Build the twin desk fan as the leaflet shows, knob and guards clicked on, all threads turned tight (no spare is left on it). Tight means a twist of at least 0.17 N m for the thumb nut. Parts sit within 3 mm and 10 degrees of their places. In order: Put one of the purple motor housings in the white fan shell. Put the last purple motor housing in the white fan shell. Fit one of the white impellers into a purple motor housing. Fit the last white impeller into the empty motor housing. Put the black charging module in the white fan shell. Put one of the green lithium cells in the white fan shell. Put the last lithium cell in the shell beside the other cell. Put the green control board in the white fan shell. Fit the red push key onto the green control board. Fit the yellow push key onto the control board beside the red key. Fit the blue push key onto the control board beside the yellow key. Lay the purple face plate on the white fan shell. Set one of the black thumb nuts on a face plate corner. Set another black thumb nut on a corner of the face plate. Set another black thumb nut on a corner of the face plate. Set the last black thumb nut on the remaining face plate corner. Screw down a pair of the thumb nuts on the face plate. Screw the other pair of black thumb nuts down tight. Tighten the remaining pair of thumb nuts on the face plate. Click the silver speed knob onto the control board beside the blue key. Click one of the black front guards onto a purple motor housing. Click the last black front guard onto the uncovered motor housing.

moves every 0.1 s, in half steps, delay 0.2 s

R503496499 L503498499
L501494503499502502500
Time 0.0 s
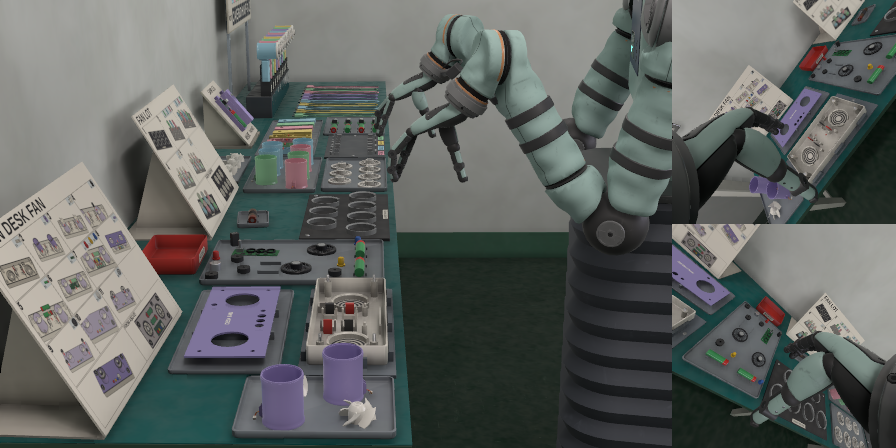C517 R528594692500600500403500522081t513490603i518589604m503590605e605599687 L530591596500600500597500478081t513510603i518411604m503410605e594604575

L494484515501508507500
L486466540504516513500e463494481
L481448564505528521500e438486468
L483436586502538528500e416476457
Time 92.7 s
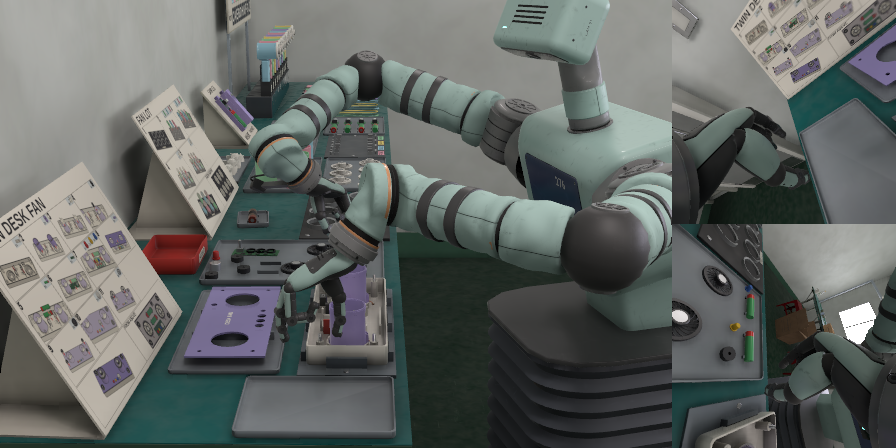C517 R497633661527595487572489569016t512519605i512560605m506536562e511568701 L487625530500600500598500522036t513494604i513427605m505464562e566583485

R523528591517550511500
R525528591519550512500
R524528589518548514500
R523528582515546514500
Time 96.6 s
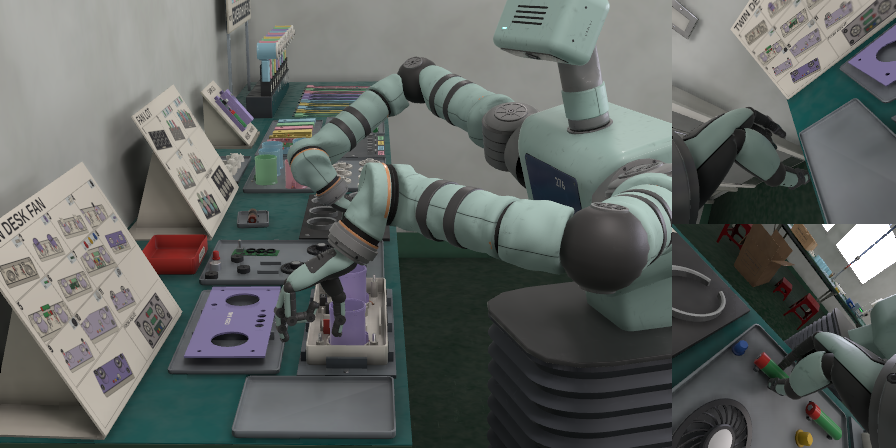C517 R506654701500600500600500496006t513527605i513554605m506536560e538575731 L487625531500600500598500522036t513494604i513427605m505464562e566583485

hold
R503488499
R502472501
R502448496500498500500
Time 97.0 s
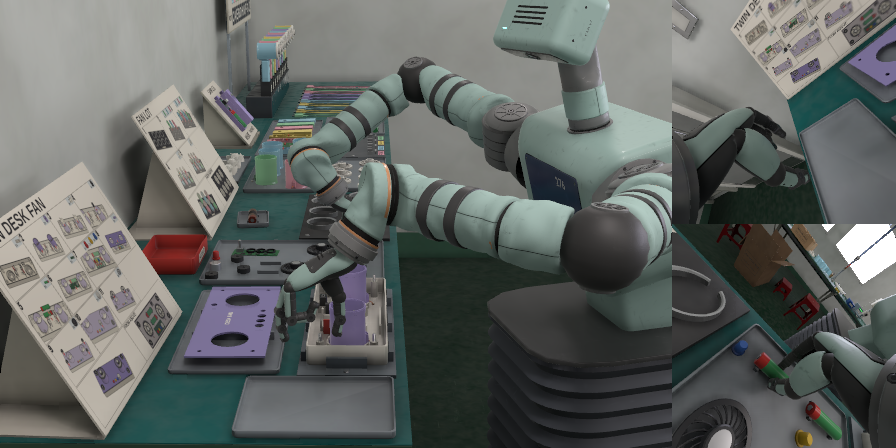C517 R507653701500600500600500496006t513527605i513554605m506536556e538575731 L487625531500600500598500522036t513494604i513427605m505464562e566583485

R501426489500490500500
R498412477501478503500
R498410461502464505500
R495426448502452505500
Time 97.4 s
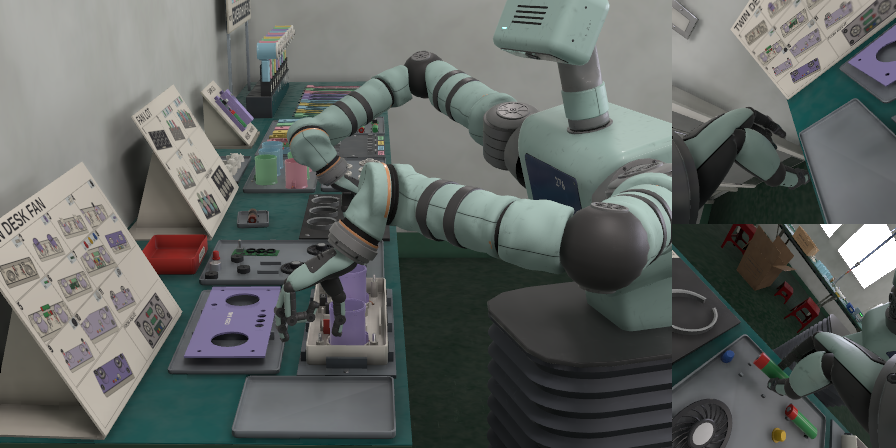C517 R506639699498600500600502504006t513527605i513554605m506536556e541572731 L487625531500600500598500522036t513494604i513427605m505464562e566583485

R494450441504444506500e457482469
R493472438504442506500
R493486438504442506500
R493494438505440507500
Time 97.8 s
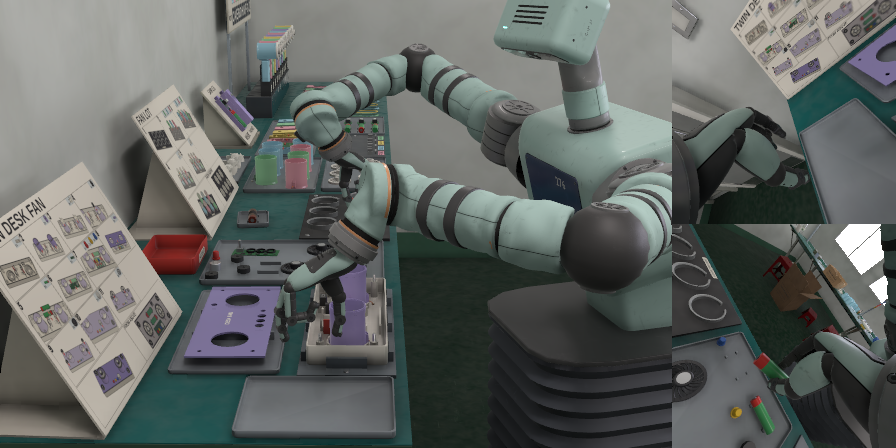C517 R504628688494600501592506538006t513527605i513554605m506536556e537569728 L487625530500600500598500522036t513494604i513427605m505464562e566583485

R495496439506440510500
R495498439507442508500
R495498439507442508500
R493496440507442508500
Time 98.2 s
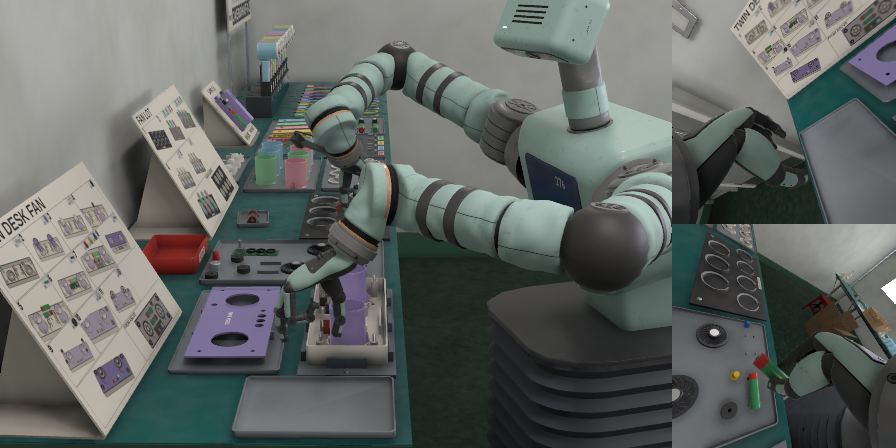C517 R502627673487599501562507578006t513527605i513554605m506536556e524566716 L487625530500600500598500522036t513494604i513427605m505464562e566583485

R493496440507442508500
R494498441510442507500
R494498441512444508500
R495496439512444508500
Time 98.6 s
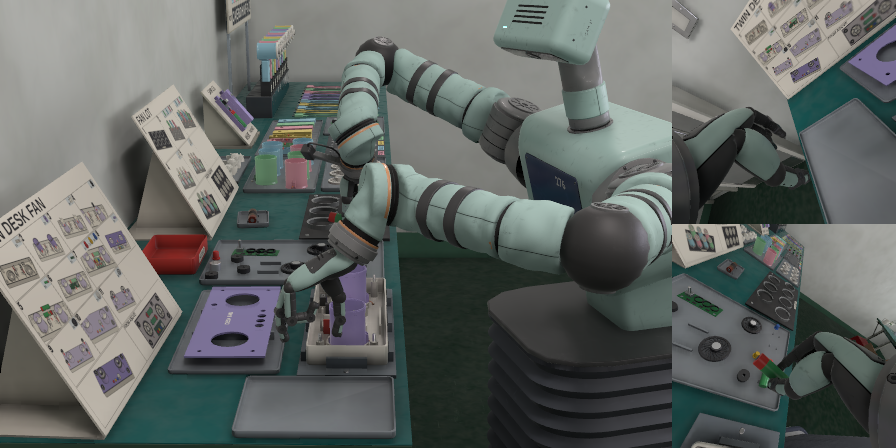C517 R500627660481598501521503598006t513527605i513554605m506536556e515562703 L487625530500600500598500522036t513494604i513427605m505464562e566583485

R495496439512442508500
R494496441514442507500
R494496441514444507500
R494498441514444507500
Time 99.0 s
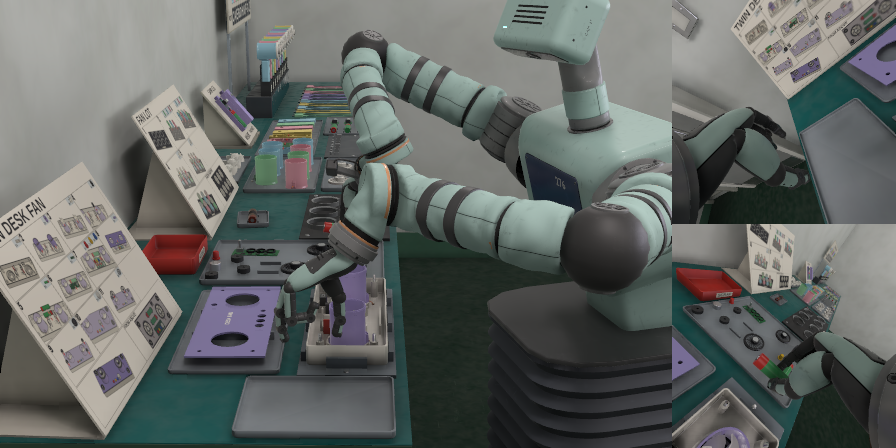C517 R498627648475597501483494598006t513527605i513554605m506536556e511558692 L487625530500600500598500522036t513494604i513427605m505464562e566583485

R494498441516444508500e502468431
R493496443516444508500e508470432
R494496441517444506500
R494498441519444507500e509480442
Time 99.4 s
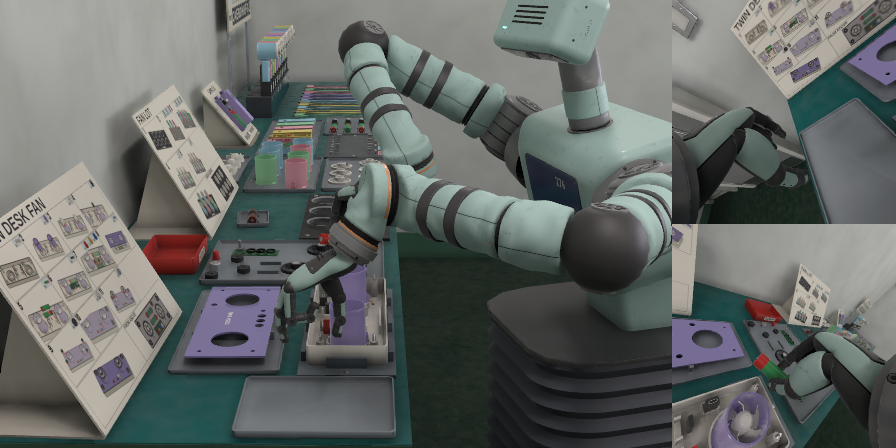C517 R496627634469595502444480581006t513527605i513554605m506536556e509552676 L487625530500600500598500522036t513494604i513427605m505464562e566583485

R493498443519444507500e518474444
R493504443519444507500e516482447
R494516441520444508500e515488440
R494532445519450507500e508506437
